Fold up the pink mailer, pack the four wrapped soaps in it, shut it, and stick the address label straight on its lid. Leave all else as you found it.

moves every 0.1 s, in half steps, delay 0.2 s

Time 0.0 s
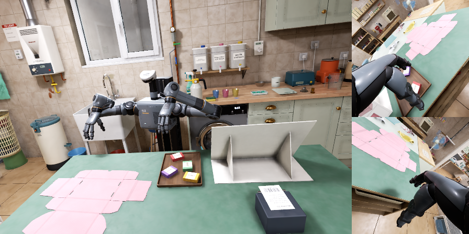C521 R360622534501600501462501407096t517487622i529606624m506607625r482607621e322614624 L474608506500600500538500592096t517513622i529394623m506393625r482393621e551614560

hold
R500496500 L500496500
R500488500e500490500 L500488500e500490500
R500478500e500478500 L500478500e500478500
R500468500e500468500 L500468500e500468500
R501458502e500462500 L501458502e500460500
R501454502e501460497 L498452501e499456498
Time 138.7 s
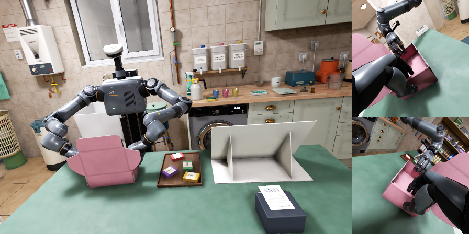C521 R376634462515599501599485504029t517524623i526569625m506570624r485570621e299591533 L433632463485599499598515508029t517476623i526431625m506430624r485430621e502590543

R504468495499500520500t501505499i500497499 L495468493502500479500t500494499i500503499m500501500
R502484499t500502500i500498500r500498500 L497484499t500498500i500502500m500501500
R500494500t500505499i500497499r500497500 L500492500t500496499i500502500r500503500
R500492500t501514496i499492498m500496498r500495500 L500492500t501486497i499507499m500504499r500505500
R500492500t500502500i500497500m500495500 L500494500t500497500i500503500m500504500
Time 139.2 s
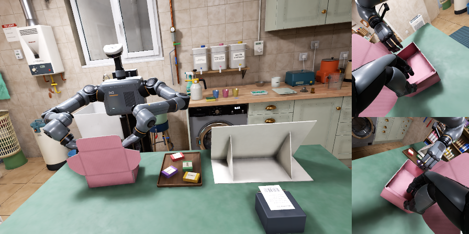C521 R377627461500600500600500504024t517527623i525567624m506568624r486567621e302585528 L432625462500600500600500508024t517473623i525433624m506431624r486433621e499584538

R500494500t500500501i500498501 L501494502t500500501i500502500
Rt500504500i500498500m500499500 Lt500504501m500499500
Rt500496501i500500501m500499500 Lt501488497i499507498m500503499
Rt500504499i500496499m500498499 Lt500501500i500500501m500501500
Rt501514495i499491497m500494498 Lt500495499i500502499
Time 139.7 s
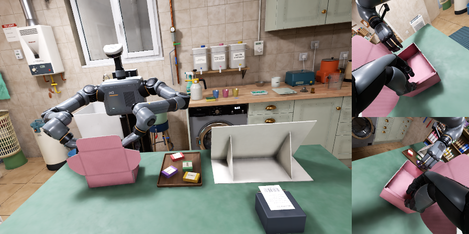C521 R377626461500600500600500504011t517535622i525561624m506563624r486563621e302584528 L433624462500600500600500508014t517467622i525438624m506435624r486437621e500583538

Rt500502500i500498499m500501500 Lt501489496i499507498m500504499
Rt500494502i500504501m500502501 Lt500505502i500498501m500501501
R501498502
R499498503m500501501 L498498501t499512503
Li500498500
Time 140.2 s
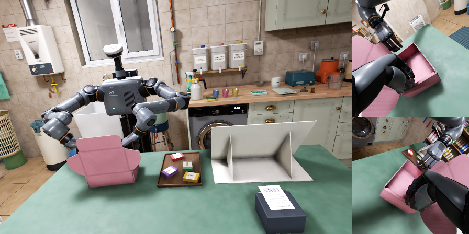C521 R377626461500600500600500504010t517535622i525560624m506563624r486563621e302584528 L433624462500600500600500508005t518461622i525441624m506438624r486437621e500583538

hold
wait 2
R500504500t500502500r500498500 L502504499499500498500t500497500i500501500m500501500r500502500
R500506500t501511497i500495499m500497499r500496500 L503508501t501489497i500506498m500504498r500504500
R501508502t500504500i500497500m500496500 L503510501t500496500i500504500m500504500
R501510502t501510497i500495499m500497499r500496500 L502508499500502500500t501490498i500505499m500504499r500504500
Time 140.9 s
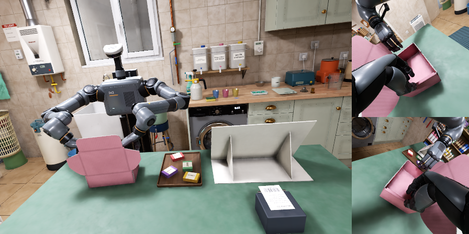C521 R377626461500600500600500504016t517531623i525562624m506563624r486563621e302584528 L433624462500600500600500508016t517469623i525437625m506437625r486437621e500583538

R501510502498500501500t499496502i500501501m500499501r500498500 L502508499t499504502i500498501m500500501r500502500
R500508500t499500501i500497500m500496500r500495500 L502508499t499499501i500503500m500504500r500505500
R500508500i500498501r500495500 L502508499500502500500t499500502i500502501r500505500
R500510500t500503500i500496500m500495500r500495500 L502508499t500496500m500505500
R500518500t500504500i500496500m500495500r500496500 L502518499t500495500i500504500m500505500r500504500
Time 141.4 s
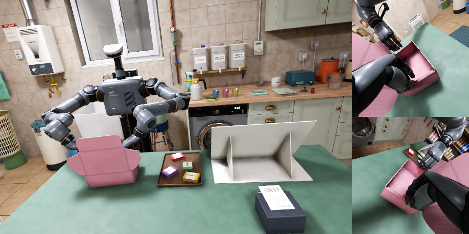C521 R377628461500600500600500504007t517536623i525559624m506559625r486558621e302585529 L433627462500600500600500507006t517464623i525441624m506441625r486442621e499584538

R500526500t500504500i500495500 L500526500t500496500i500505500m500504500
R500526500t500504500m500496500 L501526502t501489497i499506498m500502499
R500516500t501507498i500496499m500499500 L501518502t503475489i499514494m500505497
R498492501t502520492i499489495m500496499 L503496501t504470485i499517492m500506497
R497466499503502501500t502518493i499490496 L504470499t505468483i498519491m500507497
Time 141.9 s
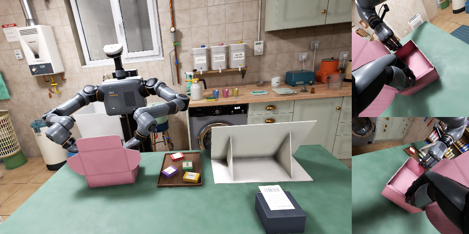C521 R377632461500600499600500504000t517540624i524553625m506551623r487552621e302587529 L433630462500600499600500506000t517459624i524447625m506449623r487448621e499586538

R493462500502504499500t502511495i500494497m500499499r500502500 L509464503500496500500t504478489i499513494m500505498r500498500
R487474509501506497500t501501499i500499499m500502500r500503500 L512474511499494503500t502494497i500504498m500499500r500497500
R485484513499508496500t500490501i501508500m500509501r499508500 L515484514498492504500t501511501i501493500m500492501r499492500e522490518
R482488510498508497500t500493501i500504501m500505501r500504500 L515488511498492504500t501507501i500498500m500496501r500497500
R484490509499508496500t500490501i501509501m500509501r499507500 L516490509501492504500t501511501i501493500m500492501r499493500
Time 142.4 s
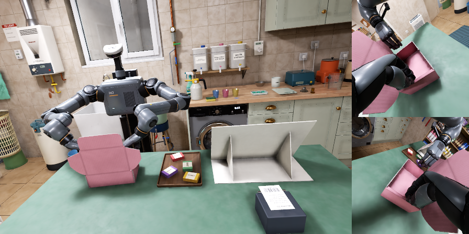C521 R376627462501600500600499501000t517543622i524553624m506551624r487553621e300585530 L435625463499600500600501508000t516455622i524447624m506448623r487447621e501584539

R483488507499508496500t500496500i500502500m500503500r500503500 L516490509501492504500t500506501i500497501m500497501r500498500
R482488510501508497500t500493500i501507499m500508500r499507500 L515488511499492503500t500509500i501492500m500492500r499492500
R484488511499506496500t500498500i500501500m500502500r500502500 L515488511499492503500t500503500i500498500m500498500r500498500
R484488509499506496500t500494500i501507500m500506500r499506500 L515486511499494506500t500507500i501493500m500493500r499493500
R484488509501508497500t500497500i500502500m500502500r500502500 L515490511499494506500t500502500i500498500m500498500r500498500
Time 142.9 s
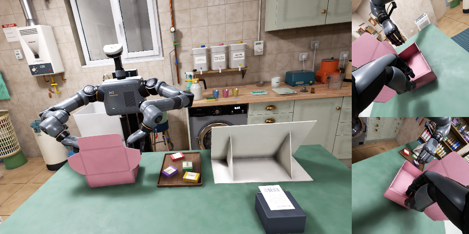C521 R371623465504600499600496494011t516533623i525560625m506561625r486561621e294584535 L439622466496600499599504516010t517466623i525440625m506440625r486440621e507582545

R484488509501508497500t500493500i501507500m500507500r499507500e480486516 L516490509499492503500t500507500i501493500m500493500r499493500
R484490509499508496500t500498500i500502500m500502500r500502500 L514488510499492503500t500502500i500498500m500498500r500498500
R484488509499508496500t500493500i501507500m500506500r499507500 L515488511499492503500t500507500i501493500m500493500r499494500
R482488510499508496500t500498500i500502500m500502500r500502500 L515488511499492506500t500503500i500498500m500498500r500498500
R482490510499506496500t500493500i501506500m500507500r499507500 L515488511499492506500t500508500i501493500m500493500r499493500
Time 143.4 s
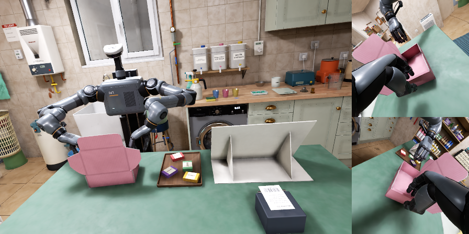C521 R367620467508600498599492487026t516526623i525568625m506568625r486568621e288582540 L443619468493600497597508523025t517474623i525432625m506432625r486432621e511581550

R484488509499506496500t500498500i500501500m500502500r500502500 L515490511499492503500t500502500i500498500m500499500r500498500
R484488509501508497500t500493500i501506500m500506500r499506500 L514488510499492503500t500507500i501493500m500494500r499494500
R484488509501508497500t500498500i500502500m500501500r500501500 L515488511499494503500t500502500i500498500m500498500r500498500
R484490509499508496500t501493500i501507500m500506500r499506500 L515488511499494503500t500507500i501494500m500493500r499494500
R484488509499508496500t501498500i500502500m500502500r500502500 L515490511501492504500t500502500i500499500m500498500r500498500
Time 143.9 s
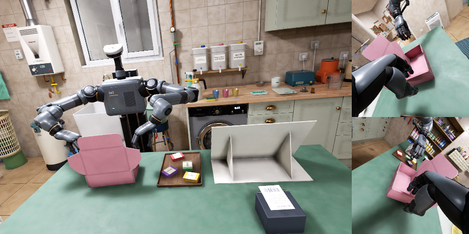C521 R362617470511599497597488479039t516519623i526574625m506575625r485575621e283580547 L447615471489599495595512530039t517481623i526425625m506426625r485425621e516579558

R484488509499508496500t500493500i501506500m500507500r499507500 L515488511499492506500t500507500i501494500m500494500r499494500
R485488510499506496500t500498500i500501500m500502500r500502500 L514488510498492504500t500502500i500498500m500499500r500498500
R482488510501506497500t500493500i501506500m500507500r499506500 L516488509499492503500t500507500i501493500m500493500r499493500e511478519
R484490509501506497500 L514490510499494503500m500495500e510484522
R492494506501504497500m500504500 L507494507499496503500e505490511
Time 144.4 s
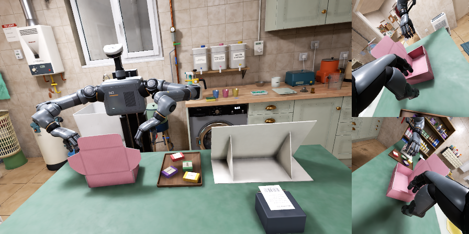C521 R358614472515599495595484473051t517513623i527580625m506581625r484581621e279578552 L451612474486599494592515536050t517487623i527420625m506420625r484420621e519576563

R497498502i500502500 Le502494503
L502500499
hold
hold
hold
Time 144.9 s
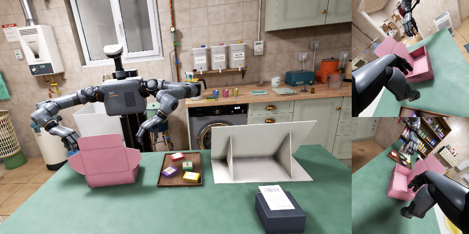C521 R356612473516599495594483470060t517508623i527585625m506585625r484585621e278576555 L453611475484599493590517539060t516491623i527415625m506415625r484415621e521574566

Li500499500
Lt500505501i501494501m500496500r501507499
Lt500513501i501489501m500489501r502526489
Lt500518499i502483499m500483500r503543466
Lt501516498i501485498m500482500r502537451
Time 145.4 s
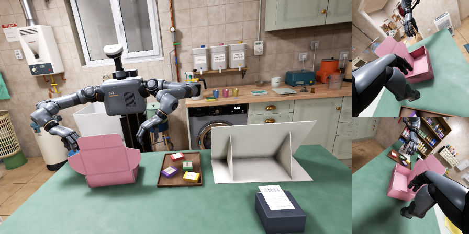C521 R356612473516599495594483470060t517508623i527585625m506585625r484585621e278576555 L453611475484599493590517539062t516493624i527413625m506414625r484416621e521574566

Lm500488499r501519458
hold
hold
Lr500500498
Lt500495502r500500499
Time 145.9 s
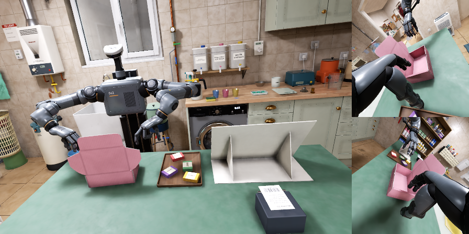C521 R356612473516599495594483470060t517508623i527585625m506585625r484585621e278576555 L453611475484599493590517539096t517512622i529394623m506393625r487460568e521574566

L505504497499496498500i500504501m500505500
L512508489501488497500
L516512484501484494500t500496501i500504501m500505500
L516514481501484494500t499496500i500505500m500505500
L516516481499482496500t499495500i499506500m500505500
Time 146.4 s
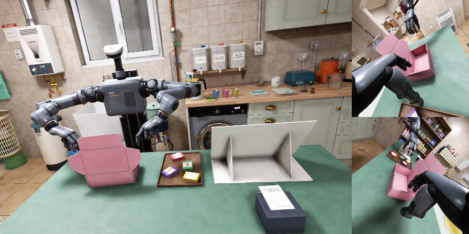C521 R356612473516599495594483470060t517508623i527585625m506585625r484585621e278576555 L455613473487599492588515546093t517507624i529398625m506398625r487460567e521573566

L517514483498482494500t500496500m500505500
L517514483500484493500t500496500i500505500m500505500
L517512483499484496500t500496500i500503500m500502500
L516514481499482496500t500484501i499508501m500508500r500500498
L517514483501482494500t500497500i500504500m500505500r500500499
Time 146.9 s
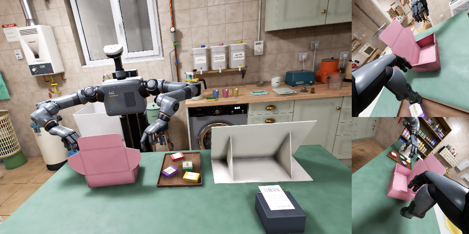C521 R356612473516599495594483470060t517508623i527585625m506585625r484585621e278576555 L460617468493599491580511559078t517500624i528406625m506405625r487460567e521573566

L516514481500484493500t500498500i500504500m500505500r500500501
L516514481498484494500t500499500m500502500r500500501
L528516478498480494500t501485499i500507500m500508499r500500498
L548520471500478493500t500499499i500502500m500503500r500499500
L567524463500476493500t500489499i499508500m500508499r500500499
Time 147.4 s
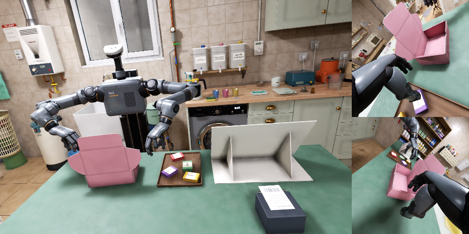C521 R356612473516599495594483470060t517508623i527585625m506585625r484585621e278576555 L466621462500600490569507572062t517491624i527412625m506412624r487460566e520574565

L581528456499472491500t499508500i500498500m500498501r500500501
L587530454500472490500
L591528452500470490500t500508500r500500501
L589528453500470490500m500498500
L589528453499472488500
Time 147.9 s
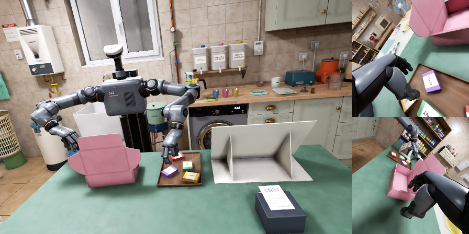C521 R356612473516599495594483470060t517508623i527585625m506585625r484585621e278576555 L488628451510599493549502587062t516492624i527414625m506414625r487460566e518578561

L568520465499480491500
L530510484498490497500
hold
hold
L501498502
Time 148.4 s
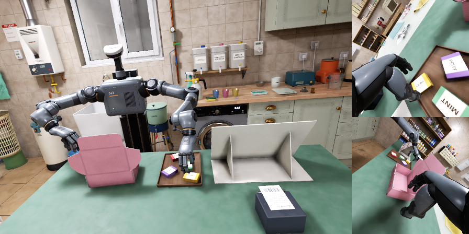C521 R356613473516599495594483470060t517508623i527585625m506585625r484585621e278576555 L502632443516599494535500594064t517493624i527413625m506413625r487460567e516581557

hold
L502508499
L503538498502500499500e494508495
L508566497
L506572498
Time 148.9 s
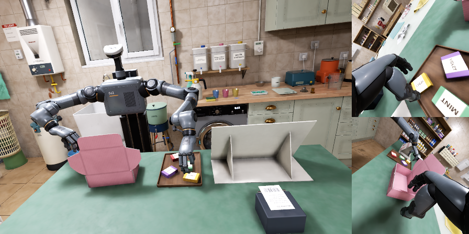C521 R356612473516599495594483470060t517508623i527585625m506585625r484585621e278576555 L502636443516599494535500594064t517493624i527413625m506413625r487460567e515581556

L501560502
L498532501
Lm500501500
Lt500498500m500501500
Lt500491500i500504500m500505500r500500498
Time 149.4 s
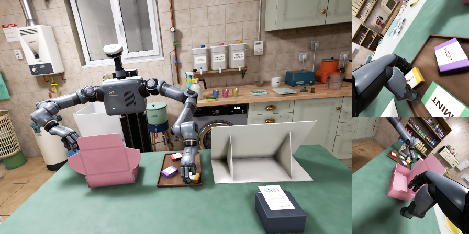C521 R356612473516599495594483470060t517508623i527585625m506585625r484585621e278576555 L503647443517598494535500594063t517493624i527413625m506414624r487460567e514586556

Lt501483499i499508500m500508499r500500497
Lt501478498i499511500m500511499
Lt501486498r500500497
Lt499504500i500501500m500499501r500500503
Lt499503500m500501500r500500503
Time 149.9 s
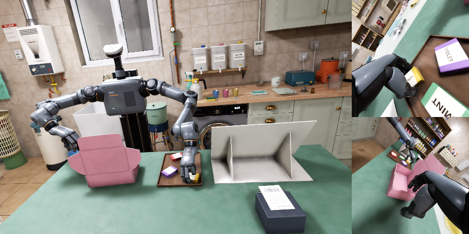C521 R356612473516599495594483470060t517508623i527585625m506585625r484585621e278576555 L503647442516598493535501594046t518480623i527417625m506419624r487460564e513586556

Lt499504500i500501500m500501500
Li500505500m500501500
Lt500501500i500505500
hold
hold
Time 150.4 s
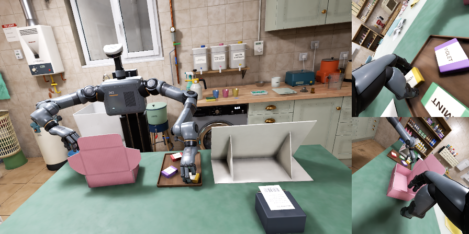C521 R356612473516599495594483470060t517508623i527585625m506585625r484585621e278576555 L503647443516598493535501594051t517485623i527416625m506419625r487460567e513586556

hold
Li500501500
Lt500492499i500504500m500504499r500500499
Lt501484498i499508500m500508498r500500497
Lt501479496i499512499m500511497
Lt501482497r500500497
Lt501483497i499513499m500514497r500500497
hold
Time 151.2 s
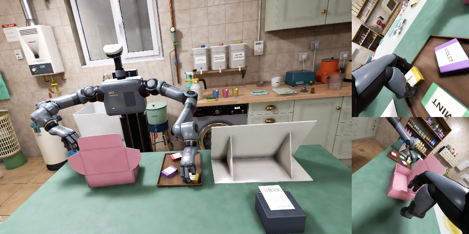C521 R356612473516599495594483470060t517508623i527585625m506585625r484585621e278576555 L503647442516598493535501594045t517480623i527417625m506419624r487460564e513586556

L503488505r500500497
L505462504t501482496r500500497
L502426499
L500404500t501480495i499509499r500499497
L500420500
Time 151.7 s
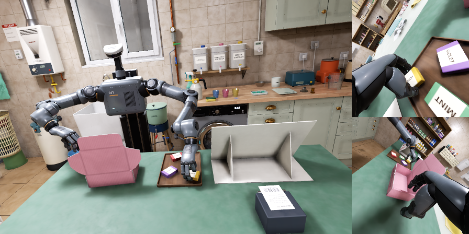C521 R357612473516599495594483470060t517508623i527585625m506585625r484585621e278576555 L503639443516598494535500594045t517482624i527420625m506421624r487459559e515583556

L498462501
Lt501480496r500499499
hold
hold
hold
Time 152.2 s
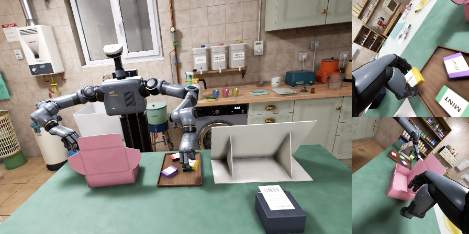C521 R356612473516599495594483470060t517508623i527585625m506585625r484585621e278576555 L503629443516598495535499594045t517481623i527420625m506421624r487458557e516579557

hold
L499498498
hold
hold
hold
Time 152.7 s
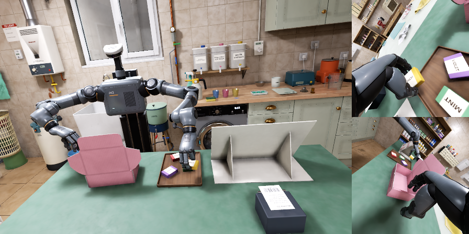C521 R356612473516599495594483470060t517508623i527585625m506585625r484585621e278576555 L503629443516598494535500594045t516482623i527420625m506421624r486458557e516579556

L493498505500502500500
L463492521500516500500
L433484537500530500500
L416480544500536500500e514480524
L413480546500538500500
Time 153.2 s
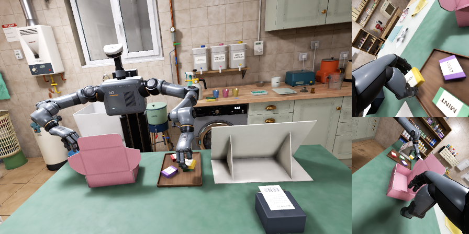C521 R356613473516599495594483470060t517508623i527585625m506585625r484585621e278576555 L498628445516598493542500591045t516482623i527420625m506421624r486458557e516579557

L414480545501538502500
L416482544501538502500
L416480544501538502500
L413482543501538502500
L407486538501536502500
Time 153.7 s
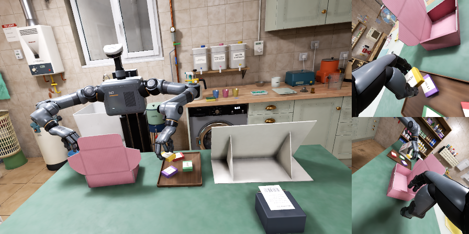C521 R356612473516599495594483470060t517508623i527585625m506585625r484585621e278576555 L472622459512598487574500568045t516482623i527420625m506421624r486458557e519575562

L400494531501536502500
L397500520500534500500
L396502511500530500500e473516453
L395502500500526500500
L394502491500524500500
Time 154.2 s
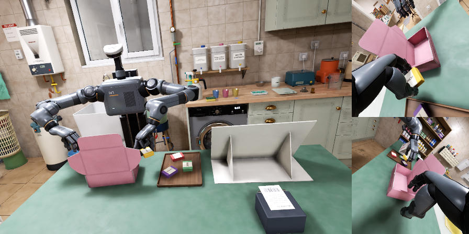C521 R356612473516599495594483470060t517508623i527585625m506585625r484585621e278576555 L448621466508598484590500543045t516482623i527420625m506421624r486458557e516577557

L395504485501522502500
L395504482500522500500
L395504482500522500500
L395504485498524501500
L395504485498522501500
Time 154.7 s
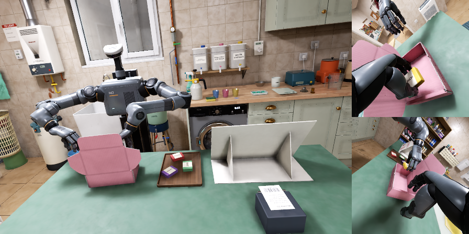C521 R356612473516599495594483470060t517508623i527585625m506585625r484585621e278576555 L419622463505599484598499522045t516482623i527420625m506421624r486458557e502583540

L403508487498520501500t503480496r500499500
L438538492500512500500e451508475
L479570498500504500500
L502584499
L504586502
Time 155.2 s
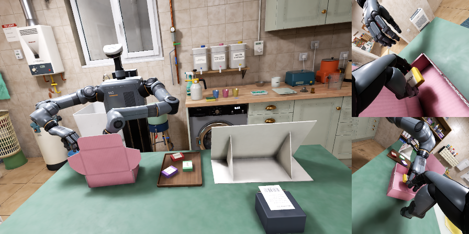C521 R356612473516599495594483470060t517508623i527585625m506585625r484585621e278576555 L396629460502599483600499506045t517482623i527420625m506421624r486457557e483585528

L502574503498500501500
L499556503t501484497i500506499m500508498
L498530501t500495500i500502500m500503500
Lt500501500i500499500m500499500
Lt500501500i500498500
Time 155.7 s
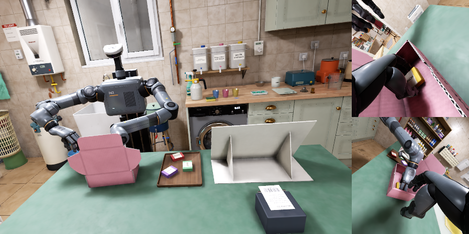C521 R356612473516599495594483470060t517508623i527585625m506585625r484585621e278576555 L396648460501598483600500506045t517482623i527420624m506421624r486457557e481594530

Lt500501500i500498500m500498500
hold
Lt500502500i500496500m500497500
Lt500502500
Li500495501m500499500
Lm500501500
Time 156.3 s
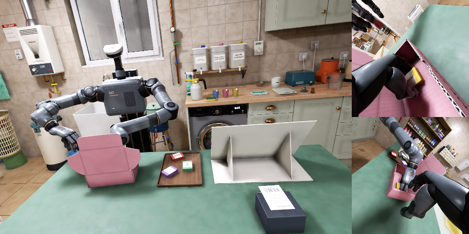C521 R356612473516599495594483470060t517508623i527585625m506585625r484585621e278576555 L396648460501598482600500506051t517485624i527418624m506418625r486457557e481595530

Lt500504500i501494500m500499500r500501501
Lt500505500r500501505
L500504500i501494499r500503507
Lr500502507
Lt500503500i501494500m500497500r500501505
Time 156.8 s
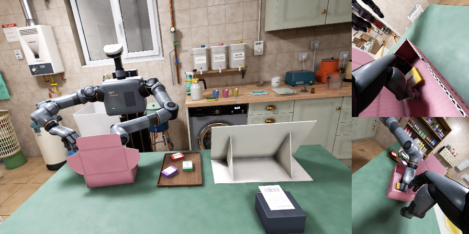C521 R356612473516599495594483470060t517508623i527585625m506585625r484585621e278576555 L396648460501598482600500506058t517489624i527413625m506416625r487458559e481595530

Lr500500503
Lr500500502
hold
hold
Li500499500
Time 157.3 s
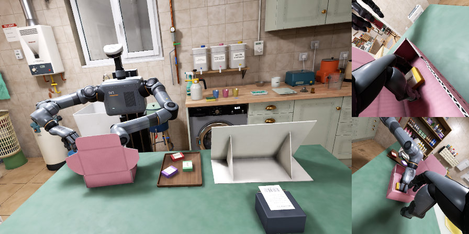C521 R356612473516599495594483470060t517508623i527585625m506585625r484585621e278576555 L396648459501598483600500506065t517493624i528408625m506414625r487460566e481595530

Li500501500
L501496502i500502500
L501468502i500503500
L502432499i500503500
L502408499i500504500
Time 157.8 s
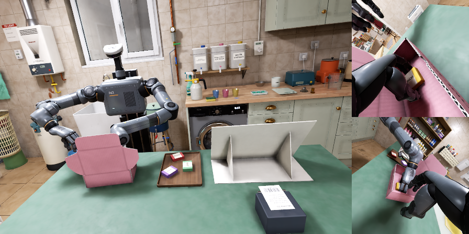C521 R356612473516599495594483470060t517508623i527585625m506585625r484585621e278576555 L396647460501599483600500506065t517493624i528408625m506414625r487460566e481595530

L503400501i500504500e512454489
L517422503500490500500
L535448505500480500500
L552474508502472499500
L562490508500466500500
